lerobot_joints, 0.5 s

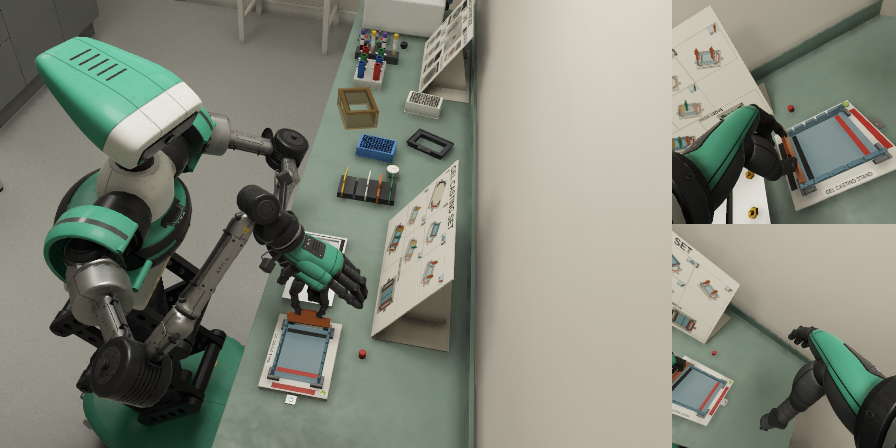R joints 104 57 -54 108 77 -103 45, 485 -232 1201, 0 0 -100, 100 0 0, 96, tips 15 -24 116, 21 118 117, 4 119 118, -13 119 114, -28 115 94. L joints 73 28 -81 120 32 -83 92, 439 -56 894, 1 -25 -97, -100 1 -1, 21, tips 15 -21 124, 15 -71 125, 6 -43 68, -10 -41 61, -21 -40 55. Torso joints 237. Base. Camera 573 -909 2031, -7 71 -70, 98 16 6
{"right_j1.pos": 103.6, "right_j2.pos": 56.8, "right_j3.pos": -54.1, "right_j4.pos": 108.4, "right_j5.pos": 76.9, "right_j6.pos": -103.5, "right_j7.pos": 44.8, "right_grip.pos": 100, "right_thumb_x.pos": 14.7, "right_thumb_y.pos": -23.6, "right_thumb_z.pos": 115.7, "right_index_x.pos": 20.9, "right_index_y.pos": 118.1, "right_index_z.pos": 116.5, "right_middle_x.pos": 3.5, "right_middle_y.pos": 118.9, "right_middle_z.pos": 118.4, "right_ring_x.pos": -12.9, "right_ring_y.pos": 119.0, "right_ring_z.pos": 114.3, "right_little_x.pos": -28.4, "right_little_y.pos": 115.5, "right_little_z.pos": 93.8, "left_j1.pos": 73.0, "left_j2.pos": 28.5, "left_j3.pos": -81.4, "left_j4.pos": 119.7, "left_j5.pos": 32.2, "left_j6.pos": -82.8, "left_j7.pos": 92.2, "left_grip.pos": 22, "left_thumb_x.pos": 14.9, "left_thumb_y.pos": -21.2, "left_thumb_z.pos": 124.1, "left_index_x.pos": 14.8, "left_index_y.pos": -70.7, "left_index_z.pos": 125.4, "left_middle_x.pos": 6.3, "left_middle_y.pos": -43.5, "left_middle_z.pos": 68.3, "left_ring_x.pos": -9.6, "left_ring_y.pos": -41.0, "left_ring_z.pos": 60.7, "left_little_x.pos": -20.9, "left_little_y.pos": -40.1, "left_little_z.pos": 55.0, "t1.pos": 237.3, "forward.pos": 0.0, "left.pos": 0.0, "turn_left.pos": 0.0}

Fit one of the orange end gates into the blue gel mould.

{"right_j1.pos": 103.6, "right_j2.pos": 56.8, "right_j3.pos": -54.1, "right_j4.pos": 108.5, "right_j5.pos": 76.9, "right_j6.pos": -103.5, "right_j7.pos": 44.8, "right_grip.pos": 100, "right_thumb_x.pos": 14.6, "right_thumb_y.pos": -23.8, "right_thumb_z.pos": 115.6, "right_index_x.pos": 21.0, "right_index_y.pos": 118.8, "right_index_z.pos": 116.4, "right_middle_x.pos": 3.6, "right_middle_y.pos": 118.9, "right_middle_z.pos": 118.3, "right_ring_x.pos": -12.8, "right_ring_y.pos": 119.6, "right_ring_z.pos": 114.0, "right_little_x.pos": -27.7, "right_little_y.pos": 115.1, "right_little_z.pos": 93.9, "left_j1.pos": 72.0, "left_j2.pos": 28.7, "left_j3.pos": -82.2, "left_j4.pos": 119.4, "left_j5.pos": 30.8, "left_j6.pos": -81.9, "left_j7.pos": 92.5, "left_grip.pos": 6, "left_thumb_x.pos": 15.1, "left_thumb_y.pos": -24.8, "left_thumb_z.pos": 123.8, "left_index_x.pos": 15.2, "left_index_y.pos": -66.5, "left_index_z.pos": 124.8, "left_middle_x.pos": 6.2, "left_middle_y.pos": -43.5, "left_middle_z.pos": 68.8, "left_ring_x.pos": -9.7, "left_ring_y.pos": -40.8, "left_ring_z.pos": 60.8, "left_little_x.pos": -20.5, "left_little_y.pos": -40.1, "left_little_z.pos": 55.6, "t1.pos": 237.3, "forward.pos": -0.1, "left.pos": 0.0, "turn_left.pos": 0.0}
